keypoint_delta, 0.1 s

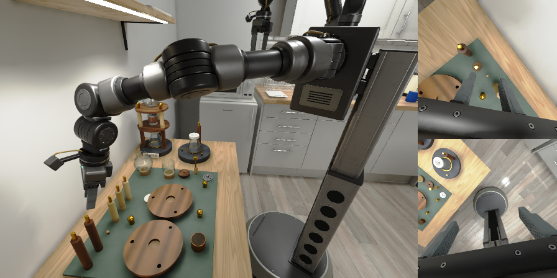R 241 35 994, 0 100 0, 61 0 79, 110. L -325 409 386, -24 96 -17, -57 0 82, 42. Base. Camera 1361, 2 47 88, 100 -3 0

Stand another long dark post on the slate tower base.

R500500500 L497504472500501497502501499 B500500500
